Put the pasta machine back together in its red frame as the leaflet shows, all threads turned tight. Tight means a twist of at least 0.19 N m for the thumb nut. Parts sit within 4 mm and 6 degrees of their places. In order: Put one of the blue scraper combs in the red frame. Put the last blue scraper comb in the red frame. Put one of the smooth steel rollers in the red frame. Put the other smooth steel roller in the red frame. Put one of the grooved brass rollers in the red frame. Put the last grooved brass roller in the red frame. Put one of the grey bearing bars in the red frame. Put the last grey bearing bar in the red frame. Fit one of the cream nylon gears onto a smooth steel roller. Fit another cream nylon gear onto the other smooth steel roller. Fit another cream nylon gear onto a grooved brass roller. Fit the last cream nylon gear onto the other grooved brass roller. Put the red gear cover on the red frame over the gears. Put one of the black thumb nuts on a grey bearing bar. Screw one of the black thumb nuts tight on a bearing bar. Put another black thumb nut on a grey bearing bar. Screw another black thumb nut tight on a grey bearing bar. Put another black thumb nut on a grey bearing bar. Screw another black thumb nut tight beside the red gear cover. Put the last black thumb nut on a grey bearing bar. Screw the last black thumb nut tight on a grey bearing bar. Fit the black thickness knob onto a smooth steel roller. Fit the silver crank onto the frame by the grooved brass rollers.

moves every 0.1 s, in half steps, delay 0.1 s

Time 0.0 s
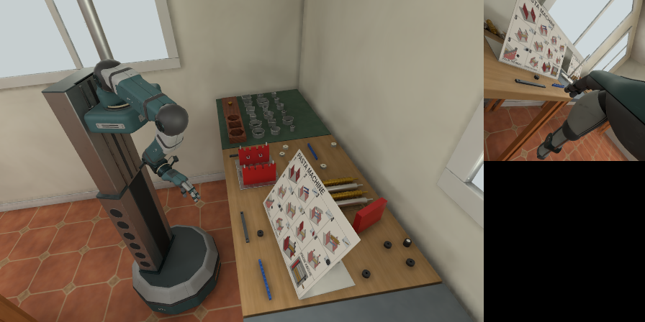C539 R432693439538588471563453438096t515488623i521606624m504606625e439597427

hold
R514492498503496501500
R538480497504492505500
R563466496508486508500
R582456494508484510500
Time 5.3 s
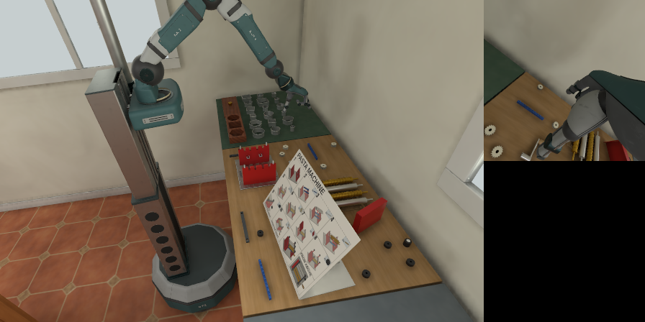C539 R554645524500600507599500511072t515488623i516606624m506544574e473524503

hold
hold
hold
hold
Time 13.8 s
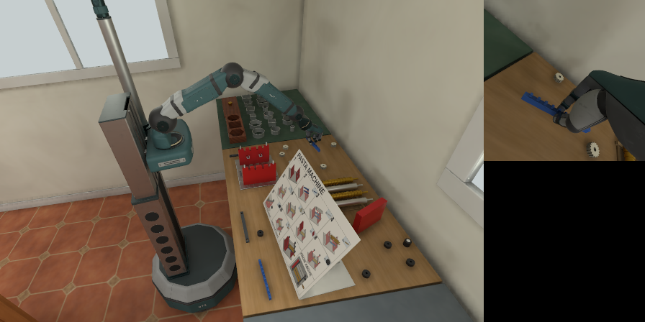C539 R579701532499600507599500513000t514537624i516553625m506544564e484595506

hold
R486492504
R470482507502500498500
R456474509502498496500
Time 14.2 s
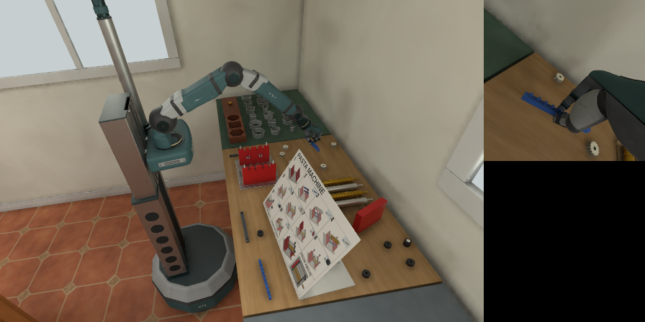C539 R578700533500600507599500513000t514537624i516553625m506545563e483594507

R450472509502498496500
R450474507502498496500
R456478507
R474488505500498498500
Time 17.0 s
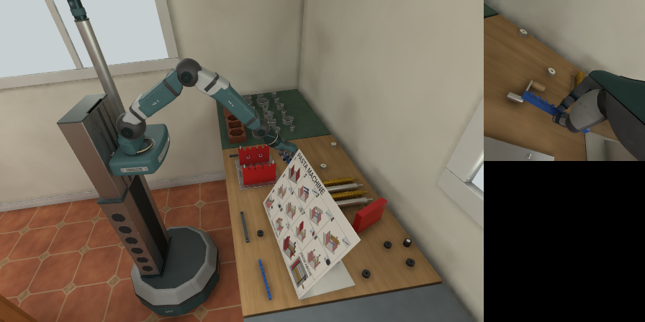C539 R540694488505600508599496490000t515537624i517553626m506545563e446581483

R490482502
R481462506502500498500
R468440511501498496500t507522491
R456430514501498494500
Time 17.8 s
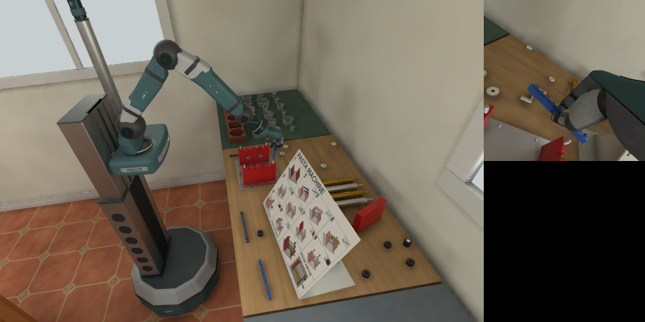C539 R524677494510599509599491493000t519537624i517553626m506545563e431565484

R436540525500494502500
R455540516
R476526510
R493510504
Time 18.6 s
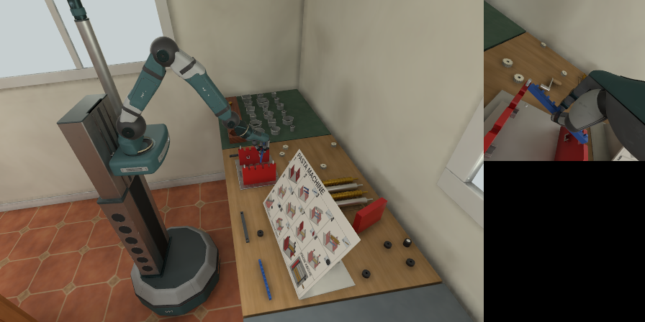C539 R511685498509599509600492497000t518537624i517554626m506545563e428563487

R437458519500494500500
R432462544500488500500t501522491i504477489
R439474573500482500500
R447482592500476500500
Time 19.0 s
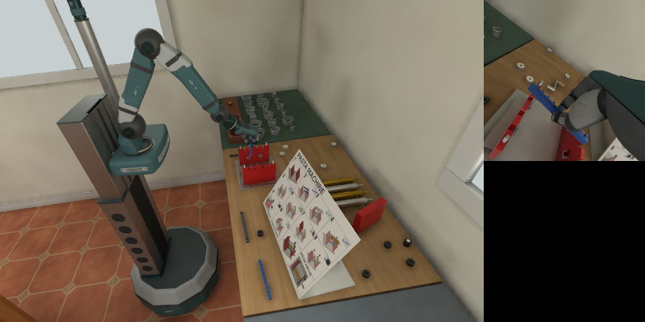C539 R498677504509599509600491502000t518537624i516554626m506545563e417555487

R449486600500474502500
R447488600500474502500
R440488598500474500500
R433488595502474500500
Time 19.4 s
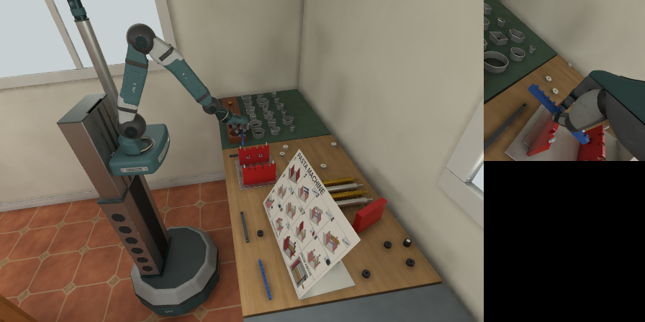C539 R487674523507599510597491520000t518537624i516554626m506545563e409552492

R429488594502472500500
R426488591500472502500
R421486586500472502500t500522491
R416486583502472502500
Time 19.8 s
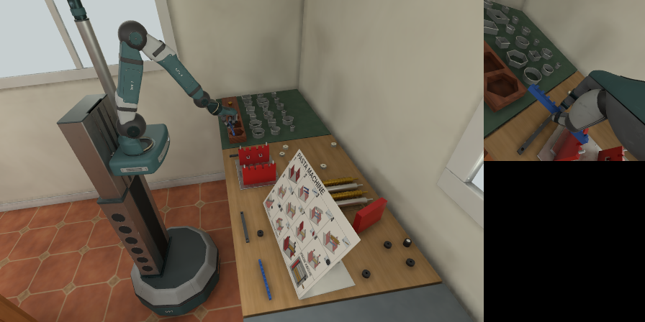C539 R472671540505599511592491539000t518537624i516554626m506545563e402550496

R411486578502472500500
R410486572502472500500
R418488564502474502500
R430490553500478502500
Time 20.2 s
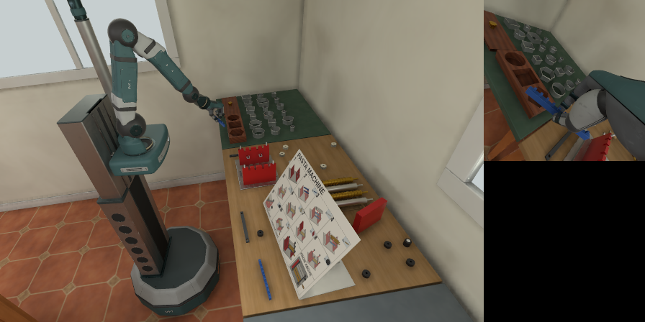C539 R453668556503599513581490558000t516537624i516554626m506545563e392547496

R457494534500486502500
R481498517
hold
hold
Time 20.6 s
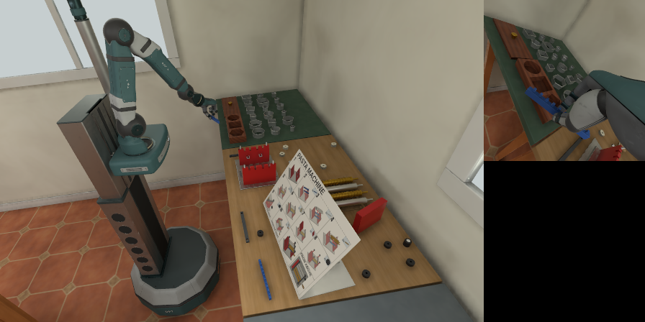C539 R448667560502599513578491562000t516537624i516554626m506545563e390547496

hold
hold
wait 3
B501500498
B504500490
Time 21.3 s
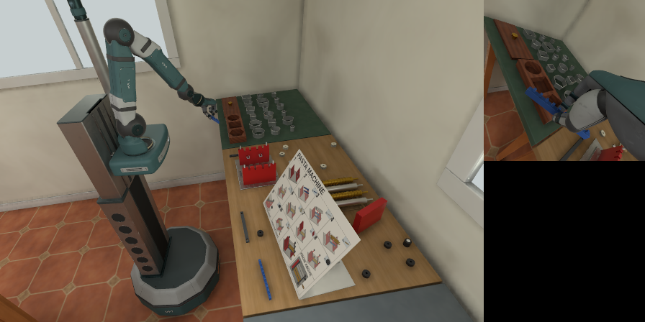C539 R447668560502599513577491563000t516537624i516554626m506545563e390547496

B508500480
B511500470
B515500461
B519499451
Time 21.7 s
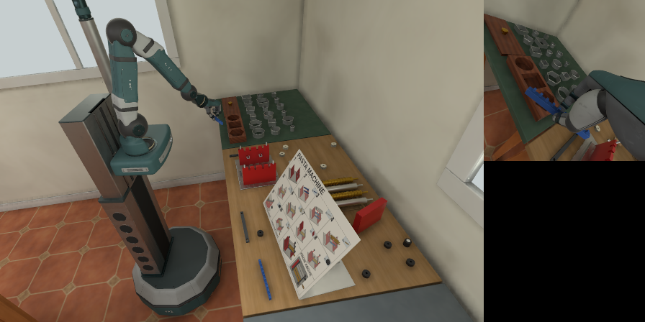C539 R455668555502599513581491558000t516537624i516554626m506545563e394547494

R502500499 B522499443
B525499437
B527499431
R501500497 B528498425
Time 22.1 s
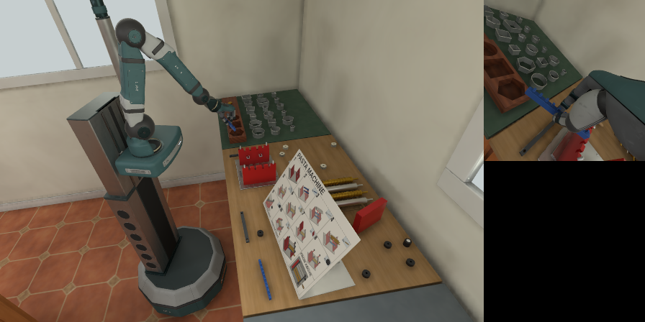C539 R475668538504599512590491543000t516537624i516554626m506545563e404547488

B529498421
B530498420
B530498420
B529498420
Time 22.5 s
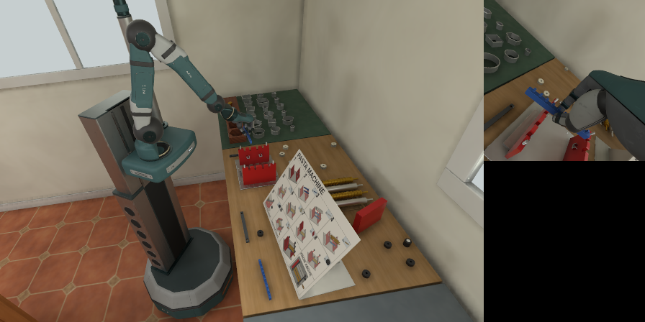C539 R497668509507599511597491522000t516537624i516554626m506545563e417547477

R499498499 B529498422
B527498427
B525498433
B522498440
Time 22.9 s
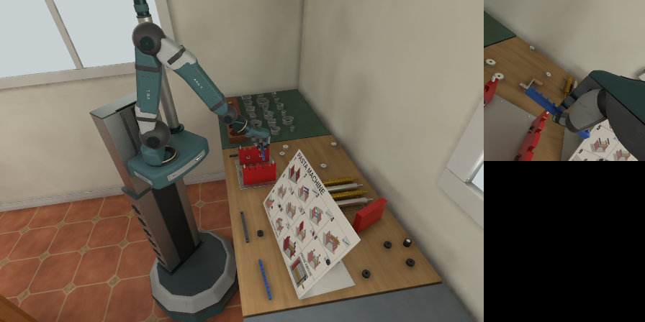C539 R512667476509599509600491499000t516537624i516554626m506545563e426547463

B519499449
R499500502 B515499457
B511499467
B508499476
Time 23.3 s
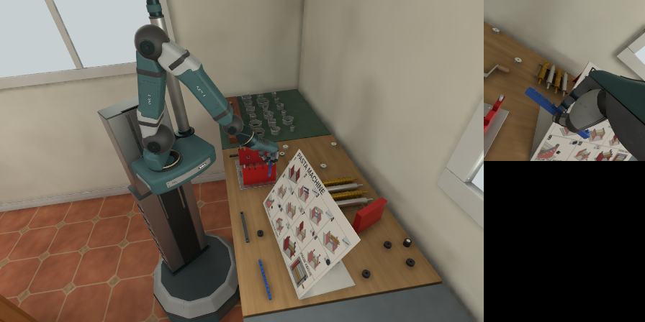C539 R517668452511599507598491484000t516537624i516554626m506545563e431547453

B504499487
R499498502
hold
hold
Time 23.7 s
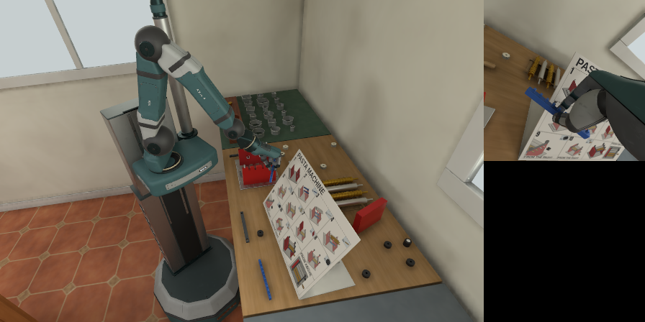C539 R518668446511599507598491480000t516537624i516554626m506545563e432547450

hold
hold
R500500500
hold
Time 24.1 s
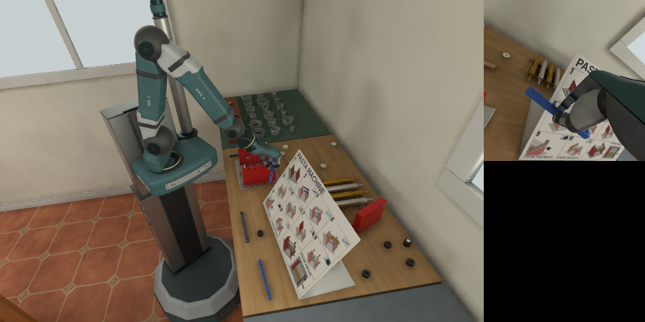C539 R518667446511599507597491480000t516537624i516554626m506545563e432547450

hold
R500504518500496500500 B500500500
R499506538500490500500
R501510556500484500500
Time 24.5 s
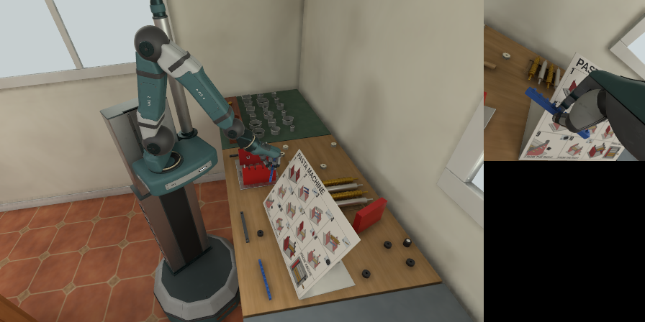C539 R518668447511599507598491481000t516537624i516554626m506545563e432547450

R502514572500480500500
R501516588500476500500
R498518597500474500500
R492518601503474499500
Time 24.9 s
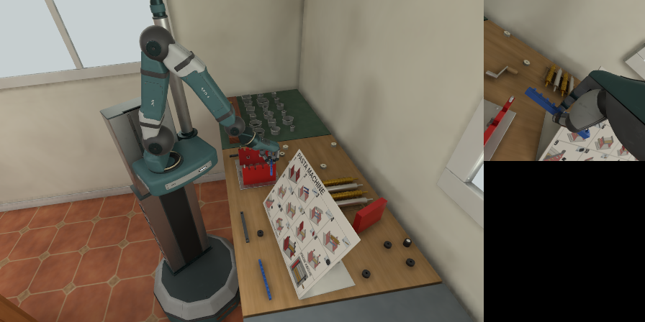C539 R518671461510599508599491495000t516537624i516554626m506545563e435548453

R487518603503474499500
R482518603502474501500
R479518601502474501500
R478524594503476499500
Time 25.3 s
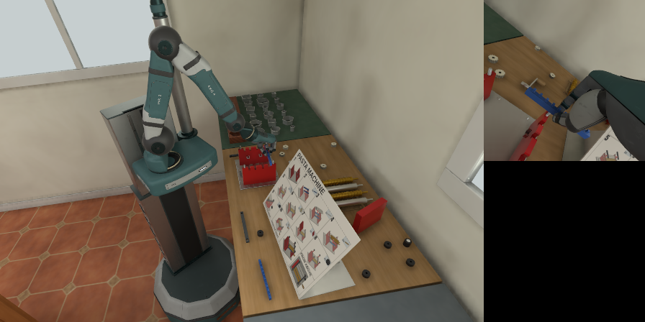C539 R516674481508599510599491513000t516537624i516554626m506545563e440550458

R478534581501478498500
R485542553501486498500
R493544528
R496528512503498499500
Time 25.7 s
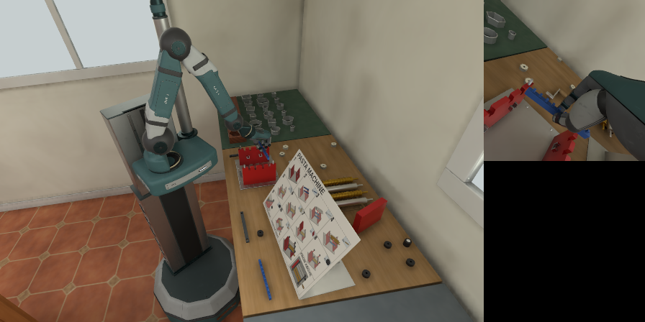C539 R512681496507599511596490528000t516537624i516554626m506545563e446553465

R498510504
hold
hold
hold
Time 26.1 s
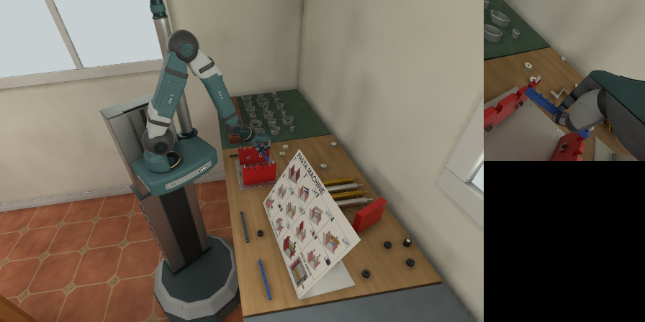C539 R512685498508599511595489528000t516537624i516554626m506545563e450555467

hold
hold
R499498497500500500500t501521492i504476489
hold
R500500500
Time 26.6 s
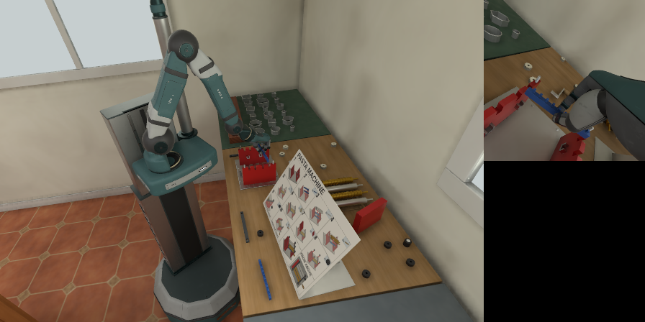C539 R512685497508599512595489528000t515537624i516554626m506545563e450555467

hold
Rt505522491
R502486496
R504460493500502500500
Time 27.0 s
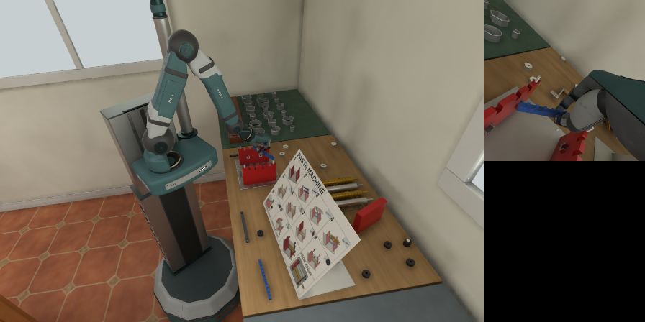C539 R512685498507599511595490528000t512537624i518552626m506545563e450555467

R515442479500506500500
R533436456500512500500t508522491
R545444442499516502500
R544454439499516502500
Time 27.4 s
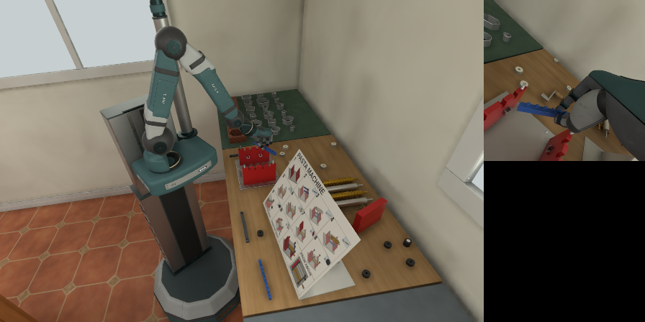C539 R516673491508599511597489522000t513537624i518553626m506545563e439550460

R532468453498512499500
R516484477
hold
R502500496
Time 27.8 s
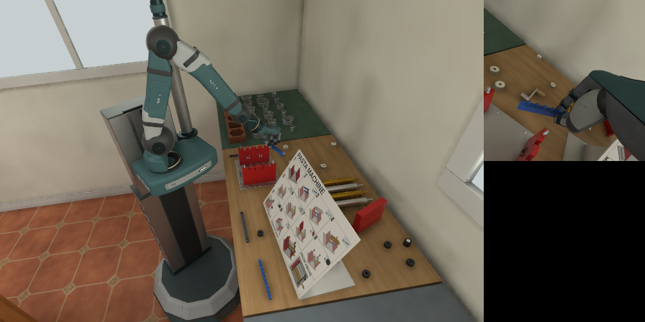C539 R522667484509599510598490515000t513537624i518553626m506545563e437549458

Rt509522491i503477489
hold
hold
R498500499
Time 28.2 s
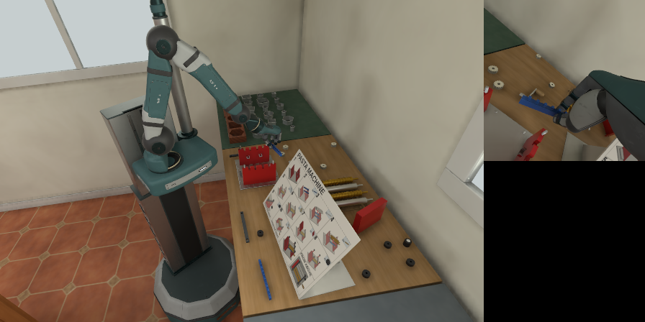C539 R522667484509599509598490515000t515536624i517553626m506545563e437549458

Rt504523491i504478490
hold
R500500500
hold
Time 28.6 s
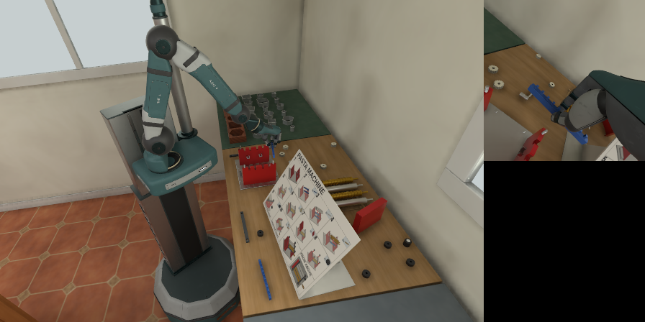C539 R522668484509599509598490515000t518537624i517553626m506545563e437549458

hold
B493500500
B482500500
Rt501522491i504477489 B469500499
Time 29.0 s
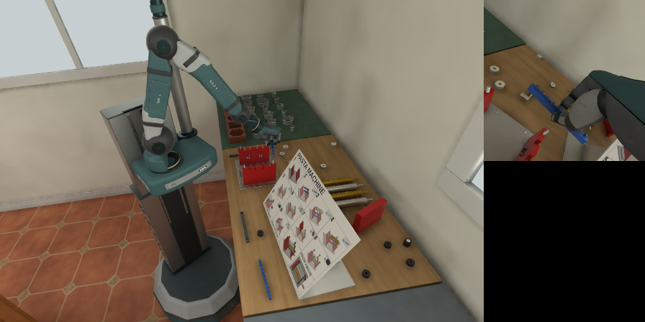C539 R520668486509599510598490516000t518537624i517553626m506545563e435549460

B458500497
B448500496
B440501497
B435501498
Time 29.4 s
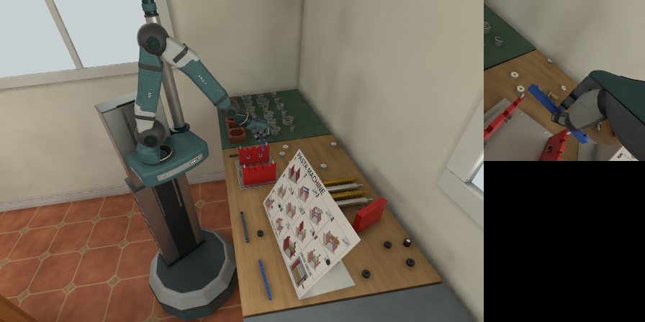C539 R509668500509599509598490515000t518537624i516553626m506545563e426549471

B435500500
B436500501
B440500500
B446500499
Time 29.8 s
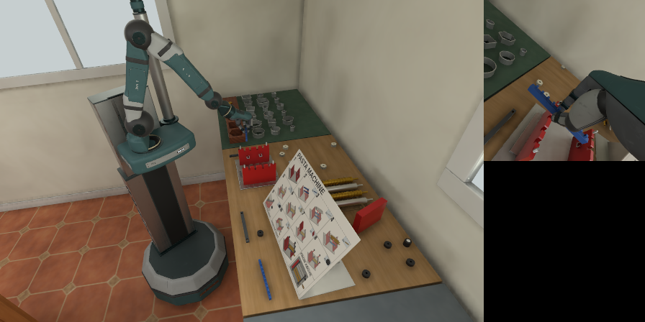C539 R489668523509599509598490515000t518537624i516553626m506545563e405549497

B455500500
B467500500
B479500500
hold
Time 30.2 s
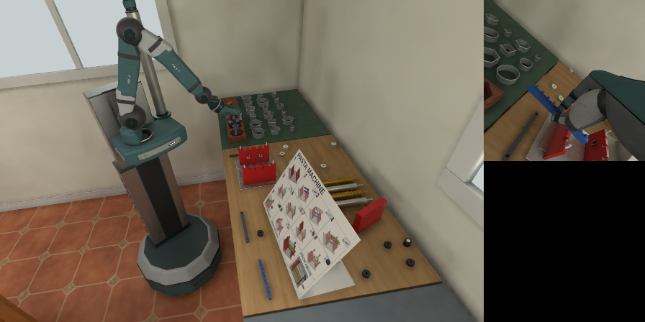C539 R480668534509599509598489515000t518537624i516553626m506545563e396549507

Rt500522491
hold
hold
hold
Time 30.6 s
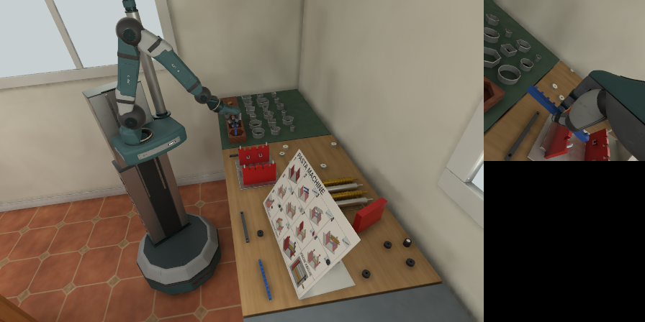C539 R480668534509599509598490515000t516537624i516553626m506545563e395549508

hold
hold
R508504484500504500500
R516508468500508500500
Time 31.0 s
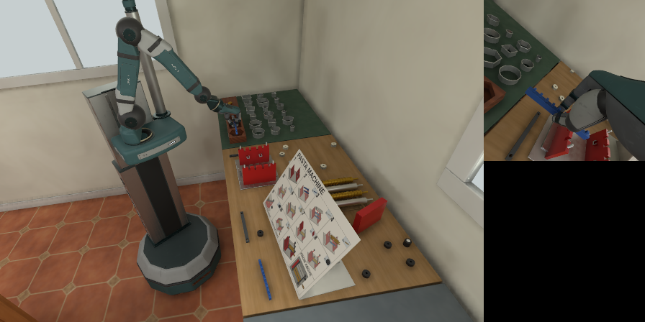C539 R480668533509599509598490514000t516537624i516554626m506545563e396549508

R526514448500514500500
R533518434500516500500
R537520420500520500500
R537522411500522500500
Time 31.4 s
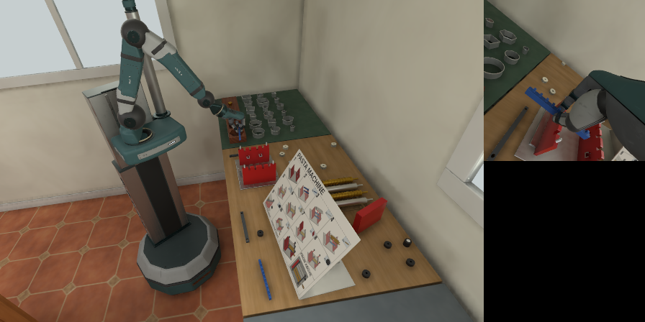C539 R486671523510599508599490505000t516537624i516554626m506545563e400550507

R535522403498522499500
R533522402498522499500
R526528408498520499500
R521536421498516499500
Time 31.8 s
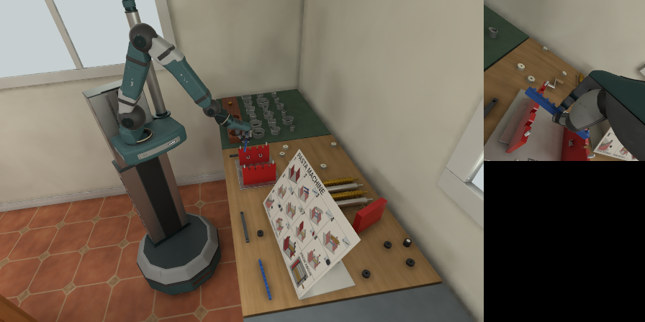C539 R493676505511599507599490489000t516537624i516554626m506545563e408554502

R512544448498510499500
R505546476
R500530491500502500500
R498510495
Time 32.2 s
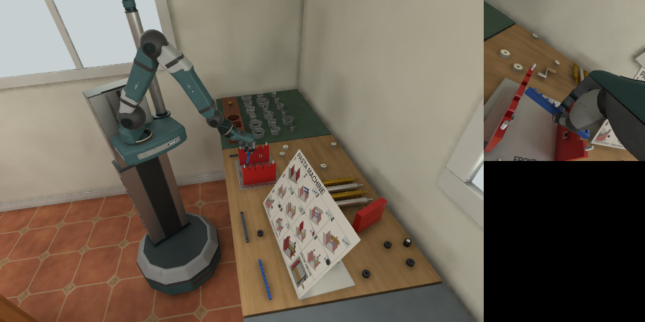C539 R496685496511599505598490483000t516537624i516554626m506545563e417559499

hold
hold
R501476507500498500500
R499454520500496500500
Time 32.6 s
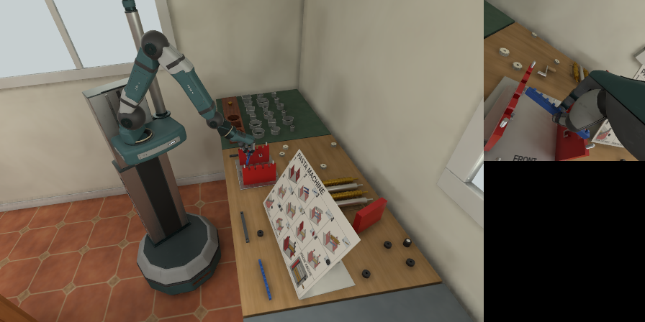C539 R495685496511599506598490483000t516537624i516554626m506545563e418559498

R495458551500488500500
R493478581500482500500
R492494601500478500500
R489498608500476500500
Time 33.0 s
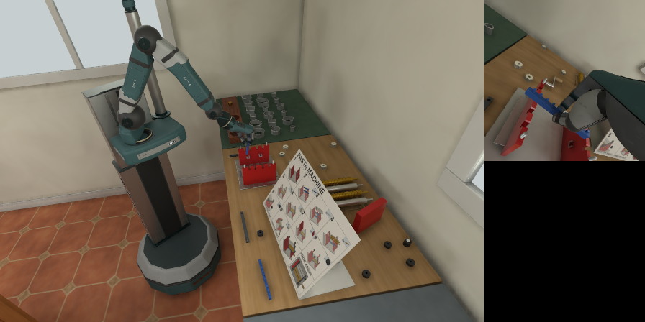C539 R495678508511599507599490492000t516537624i516554626m506545563e411556502

R481498609502476501500
R476500611502476501500
R472500611502474501500
R468500609502474501500
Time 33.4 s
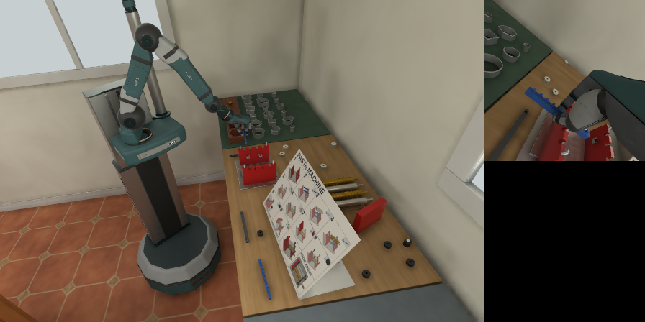C539 R490678530509599508599490510000t516537624i516554626m506545563e410555509

R463500606502476501500
R458500602503476499500
R461500592503478499500
R466500577502482501500
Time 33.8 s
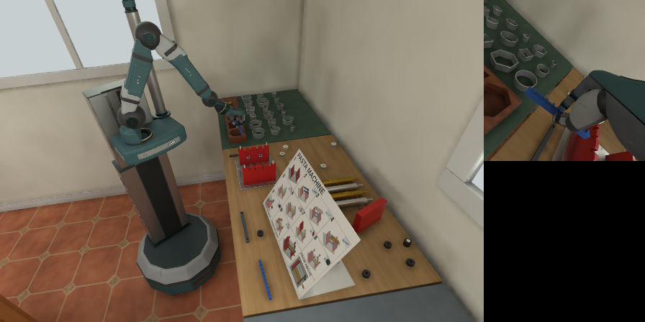C539 R483678550508599510596490527000t516537624i516554626m506545563e408555516

R479500547
R490500520502496501500
hold
hold
